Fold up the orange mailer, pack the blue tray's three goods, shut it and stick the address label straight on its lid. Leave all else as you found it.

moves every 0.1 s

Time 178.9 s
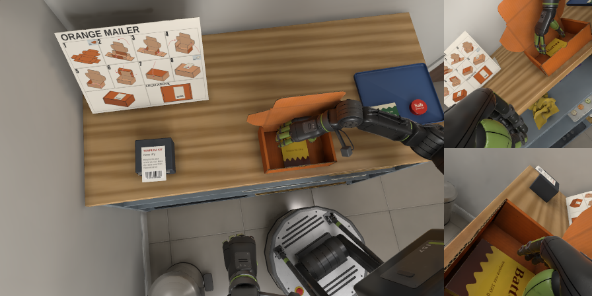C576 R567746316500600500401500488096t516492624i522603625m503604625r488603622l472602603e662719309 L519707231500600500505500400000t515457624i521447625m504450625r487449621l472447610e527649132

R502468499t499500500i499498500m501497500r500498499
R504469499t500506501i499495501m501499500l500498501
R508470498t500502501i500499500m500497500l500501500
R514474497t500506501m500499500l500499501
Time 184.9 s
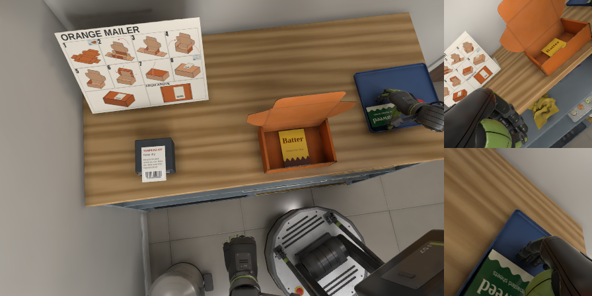C576 R649753346500600498481502598090t514488623i521591626m504595625r488597621l472596607e725708294 L519707230500600500505500400000t515457624i521446625m504450625r487449621l472447610e527649132

Rt502534505i500487500m500491500
Rt502532504
Rt502525502m500497500r500496500l500499500
Rt501522499i500489499m500496499r500489500l500493502
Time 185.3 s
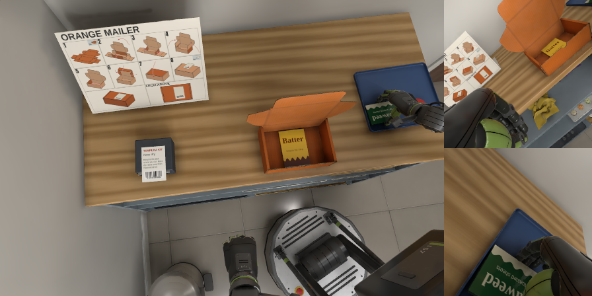C576 R649753346500600499481501598070t515504626i521589626m504590625r488594621l473593608e725708294 L519707230500600500505500400000t515457624i521446625m504450625r487449621l472447610e527649132

Rt501517499i499483499m500493499
Rt500515499i499485499l500497501
R501502499t500513500i500492500m500496500
Rt500505500i500497500m500500501r500499500l499502499
Rt500514501i500489500m500497500r500498500
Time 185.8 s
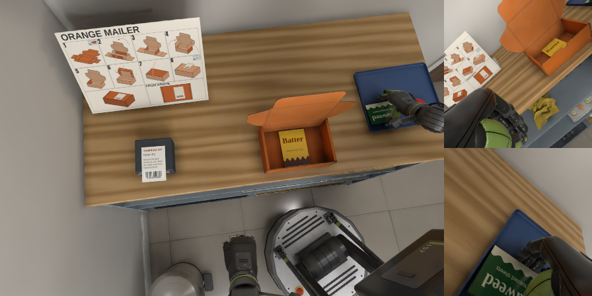C576 R649753347500600500481500598070t515502625i521587626m504588625r488588621l473586610e726708293 L519707231500600500505500400000t515457624i521446625m504450625r487449621l472447610e527649132

Rt500522500i499484499m500494500r500497500
hold
Rt500524499i500483499m500492500l499501499
Rm500493499l499501499
Rr500497500l499501498
hold
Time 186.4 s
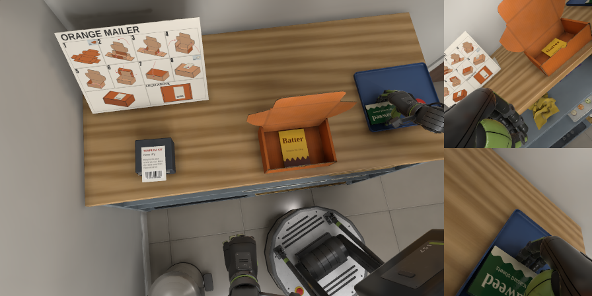C576 R649753347500600501481500598069t515503625i521586626m504587625r488588621l473583611e726708293 L519707231500600500505500400000t515457624i521446625m504450625r487449621l472447610e527649132

R501501499
R501496499
R501488499
R500478500
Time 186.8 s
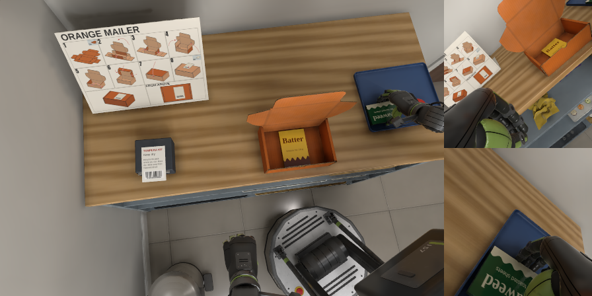C576 R650751347500600500481500598069t514503625i521586626m504587625r488588621l472584609e726707294 L519707231500600500505500400000t515457624i521446625m504450625r487449621l472447610e527649132

R500474499
R500482500
hold
R501499500
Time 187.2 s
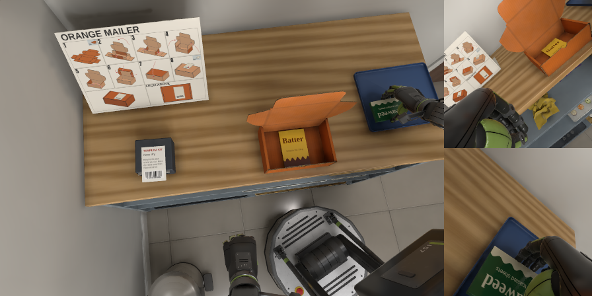C576 R649744347500600500481500598069t514503625i521586626m504587625r488588621l472584609e726705295 L519707231500600500505500400000t515457624i521446625m504450625r487449621l472447610e527649132

hold
R500496499
R500478499
R498461496
R489462483
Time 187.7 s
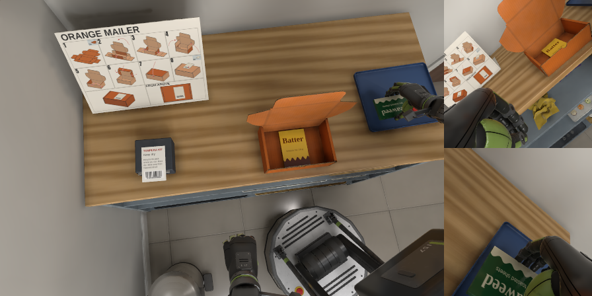C576 R649736346500600500481500598069t514503625i521586626m504587625r488588621l472585609e725703297 L519707231500600500505500400000t515457624i521446625m504450625r487449621l472447610e527649132

R479473470
R474485463500501500500
R472494460500502500500e467518516
R470498460499502500500e464512519
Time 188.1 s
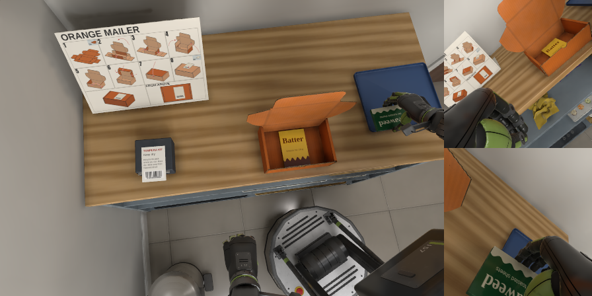C576 R639728331500600501483499598069t514503625i521586626m504587625r488588621l472585609e714709303 L519707231500600500505500400000t515457624i521446625m504450625r487449621l472447610e527649132

R468499463e460503522
R466500469499501500500e459489526
R465500475e460472530
R462499480499501500500e456464530
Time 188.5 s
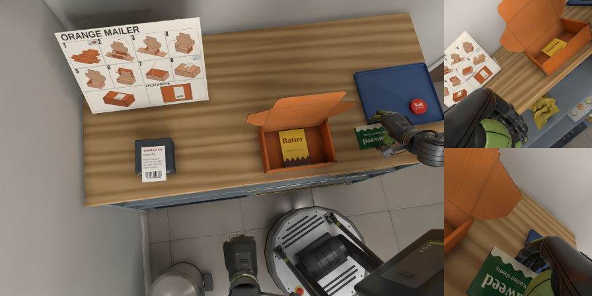C576 R624728316500600500485500599069t514503625i521586626m504587625r488588621l472585609e697704314 L519707231500600500505500400000t515457624i521446625m504450625r487449621l472447610e527649132

R458499485499502499500e449466526
R454499490e445475517
R452499493500501500500e447480510
R451500494e449476506
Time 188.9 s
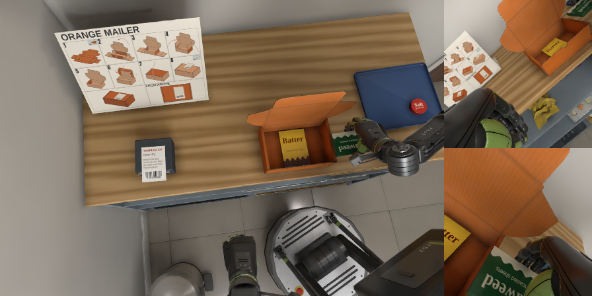C576 R603728311501600500487500599069t514503625i521586626m504587625r488588621l472585609e673692322 L519707231500600500505500400000t515457624i521446625m504450625r487449621l472447610e527649132

R452500496e453471503
R452500498499500501500e456470499
R452501500e457468495
R453503503e459477491
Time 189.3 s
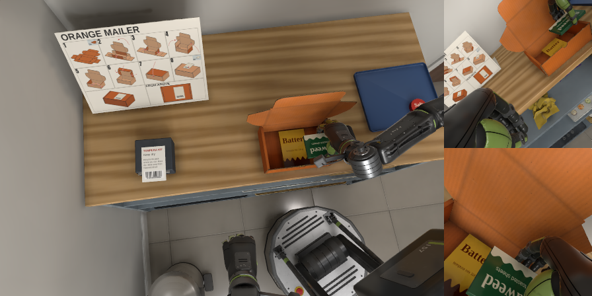C576 R581729310501600500487500599069t514503625i521586626m504587625r488588621l472585609e652679321 L519707231500600500505500400000t515457624i521446625m504450625r487449621l472447610e527649132

R454505507e462492488
R466505506
R487502502
R500499500
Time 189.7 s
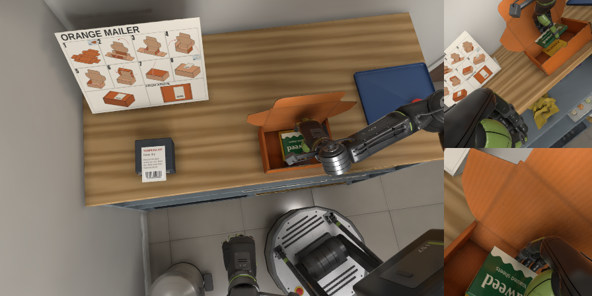C576 R567731312501600500487501599069t514503625i521586626m504587625r488588621l472585609e641677317 L518707231500600500505500400000t515457624i521446625m504450625r487449621l472447610e527649132

hold
hold
hold
R500505502
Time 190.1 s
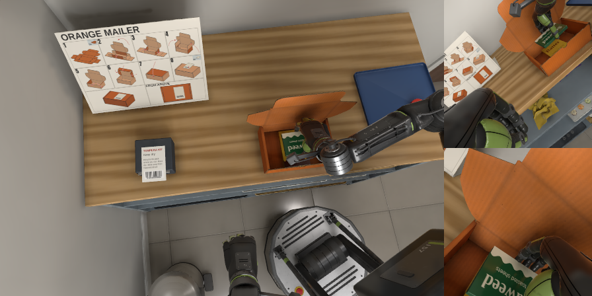C576 R567731312500600500487500599069t514503625i521586626m504587625r488588621l472585609e641677317 L519707231500600500505500400000t515457624i521446625m504450625r487449621l472447610e528649132

R500512503t500522499i499484499m501494500r501497500
R501520502 Lt500497499
R502527500t500521499i499485499
R502530500i499486499r500498500
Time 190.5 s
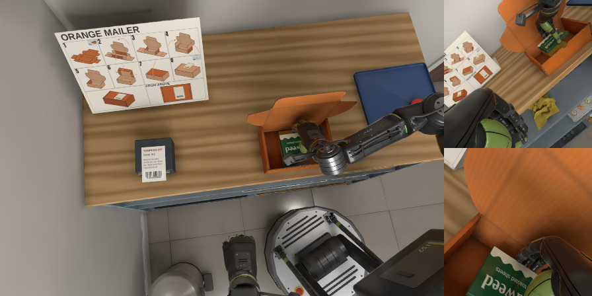C576 R567740313500600500487500599069t514502625i521585626m505587625r488587621l472585609e641682317 L519707231500600500505500400000t515457624i521447625m504450625r487449621l472447610e527649132

R502529500
R501522499i499487499m500495499e497510497
R501514499t500516500i499490499m500496499
R501506500t500505500i500497500m500499500r500499500
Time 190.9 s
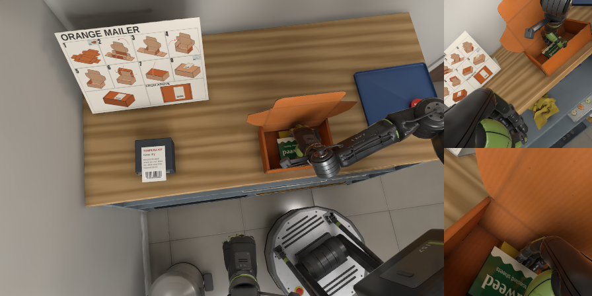C576 R567750313500600500487500599069t514501625i520585625m504586625r488587621l472585609e640687316 L519707231500600500505500400000t515457624i521447625m504450625r487449621l472447610e527649132

Rt500499500i500501500m500501500r500501500l500501500
R502503500t500498501i500504501m500504501r500504500l500503500
Rt500499501l500503500
Ri500503500
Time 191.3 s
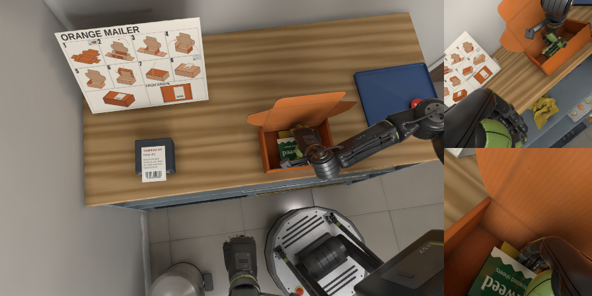C576 R566750313500600501487499599075t513498625i520587626m504588625r488590621l472587609e640687316 L519707230500600500505500400000t515457624i521447625m504450625r487449621l472447610e527649132

Rt501496499i501510499m501511500r500508500l500507498
Rt501495499i501512499m500512500l500511496
Ri501511499m500514500l500509497
Rt501500500i500503500m500512500
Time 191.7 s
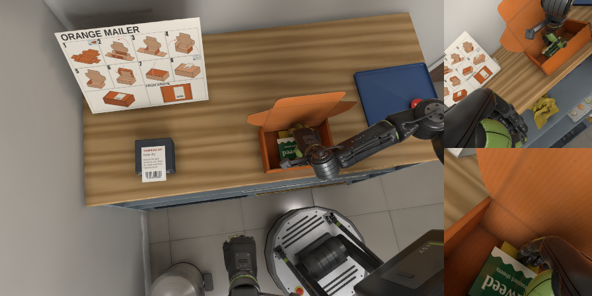C576 R566750313500600501487499599088t514494624i521599625m504594624r488598622l472598605e640687316 L519707230500600500505500400000t515457624i521447625m504450625r487449621l472447610e527649132

R502502501t501502500i500499500m500510500r499500500
R502500501
R502494500t500501500m500505501
R503475500m500503501
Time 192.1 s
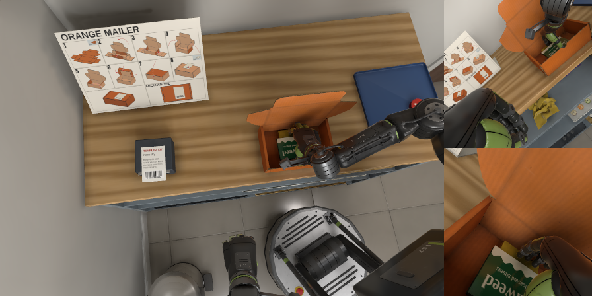C576 R567749313500600500487500599090t515496624i521598625m504604625r487598622l472599605e640687316 L519707231500600500505500400000t515457624i521447625m504450625r487449621l472447610e527649132

R504456500m500500501
R514452497m500498500e510474507
R525458495t500505500i500494500m500496500r500495500l500502499e518475509
R538472494m500489500l500498501
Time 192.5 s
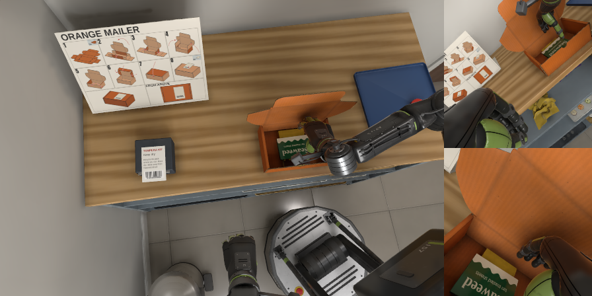C576 R572731312500600500487500599087t515497624i521596625m504602625r487597622l472599605e645677319 L519707231500600500505500400000t515457624i521447625m504450625r487449621l472447610e527649132

R548487493t500505500r500496500e535487511
R553495496t500506501i500497501m500499500l500495503e540485509
R554498499t500501500i500499500m500498500l500499500e545490507
R553499501500499499500l500497501e549495505
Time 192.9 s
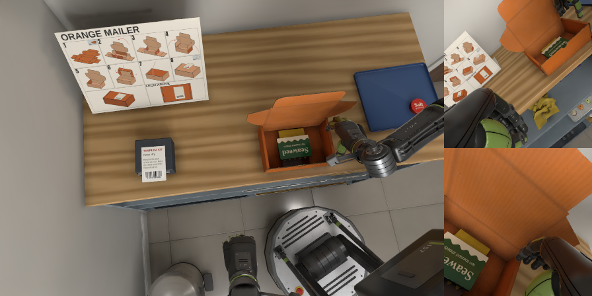C576 R593727311499600500487500599075t515504625i521591626m504595626r487593622l473594607e664672324 L519707231500600500505500400000t515457624i521447625m504450625r487449621l472447610e527648132

R553500503500498499500i500501500e552498501
R553499504500496499500i500501500e559498497
R553500505500494500500e564499490
R549501512500494500500e568501484
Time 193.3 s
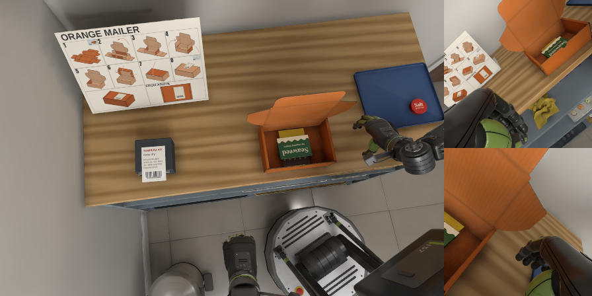C576 R616727313500600500481500598075t515502624i521592625m504592626r487593622l473590609e690671323 L519707231500600500505500400000t515457624i521447625m504450625r487449621l472447610e527649132

R545500520500494500500e567504476
R546501525500494500500
R547501525500494500500
R548500522500494500500
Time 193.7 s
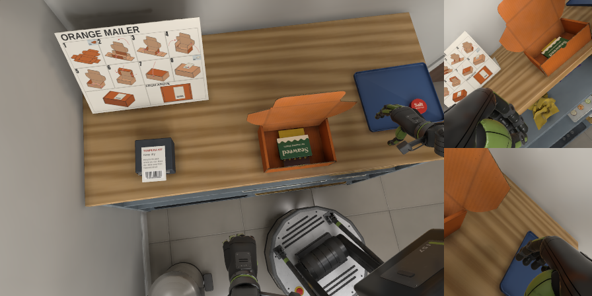C576 R636728323500600500472500596075t515502624i521592625m504592626r487593622l473590609e720673309 L519707231500600500505500400000t515457624i521447625m504450625r487449621l472447610e527649132

R548500520500495500500
R546501522501495500500
R544501526501494500500
R543501529500494500500
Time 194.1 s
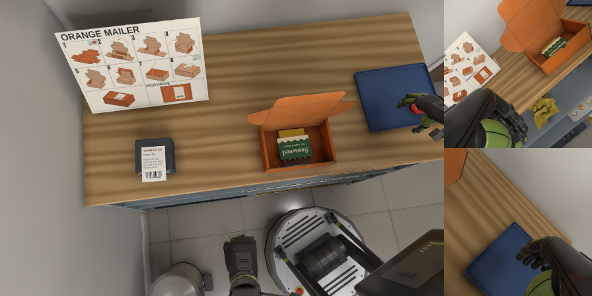C576 R657728334500600500464500593075t515502624i521592625m504592626r487593622l473590609e739674289 L519707231500600500505500400000t515457624i521447625m504450625r487449621l472447610e527649132

R543501529500494500500
R543502529501494500500
R542503528501494500500e508501481
R536512525501496500500e504502489
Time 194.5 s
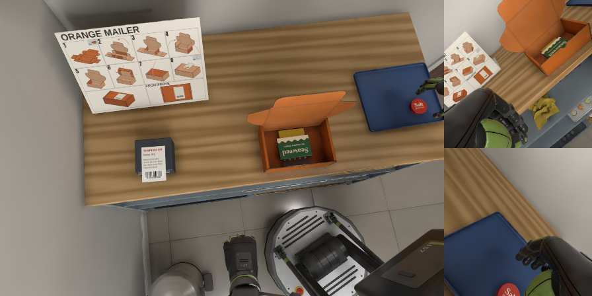C576 R676730347500600500455500589075t515502624i521592625m504592626r487593622l473590609e746674277 L519707231500600500505500400000t515457624i521447625m504450625r487449621l472447610e527649132

R527521519501498500500e501501496
R515516510e499500499
R505505503500499499500e499500500
Re499501499
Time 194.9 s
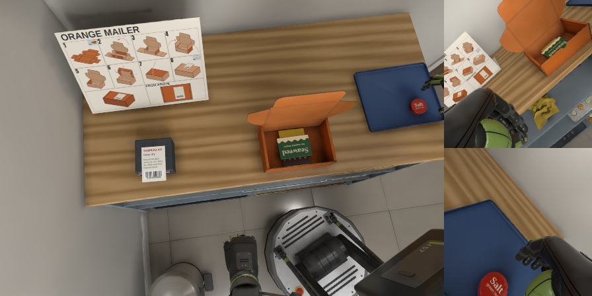C576 R684736352500600500453500588075t515502624i521592625m504592626r487593622l473590609e746674276 L519707231500600500505500400000t515457624i521447625m504450625r487449621l472447610e527649132

R499499500500500500500
R499499500
R499503500
R497519499
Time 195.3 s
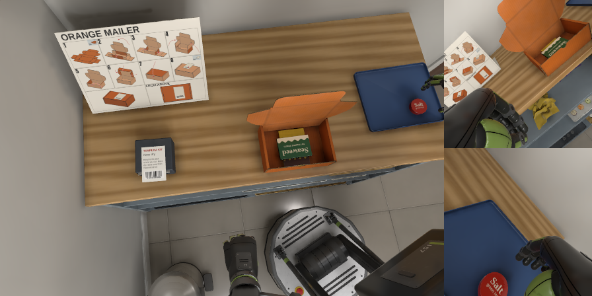C576 R683736352500600500453500588075t515502624i521592625m504592626r487593622l473590609e746675276 L519707231500600500505500400000t515457624i521447625m504450625r487449621l472447610e527649132

R495535499
R496536500
R499529500
R499520500
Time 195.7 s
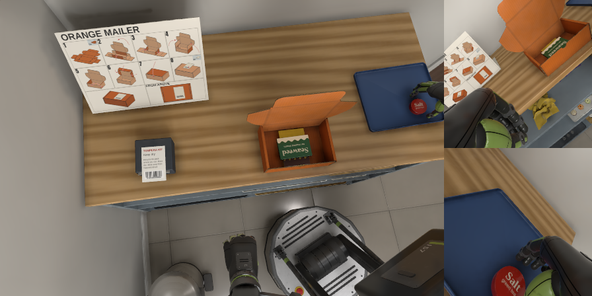C576 R682751352500600500453500588075t515502624i521592625m504592626r487593622l473590609e744674281 L519707231500600500505500400000t515457624i521447625m504450625r487449621l472447610e527649132

R500511500
R500505499
hold
hold
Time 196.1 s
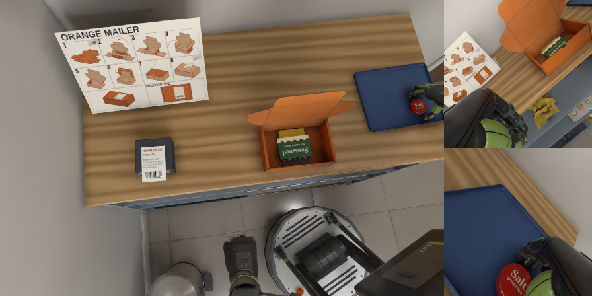C576 R682754352500600501453500588075t515502624i521592625m504592625r487593622l473590609e743675282 L519707230500600500505500400000t515457624i521447625m504450625r487449621l472447610e527649132

Rt500504500i500495500m500495500r500495500l499500500
Rt500509500m500497500
Rt501520500i500491501m500494500
Rt502529498i500487500m500491500
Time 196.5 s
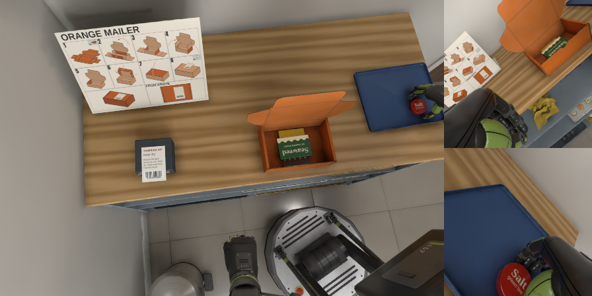C576 R682754351500600500453500588062t515510625i521584626m504588625r487588622l473588610e743675282 L519707230500600500505500400000t515457624i521447625m504450625r487449621l472447610e527649132

Ri500488499m500491499
Rt501523496i499488498m500490499r500490500l500494500
Rt501513498i499490499m500494500r500488500l500491500
Rt500504499i500495499m500497500l500492499
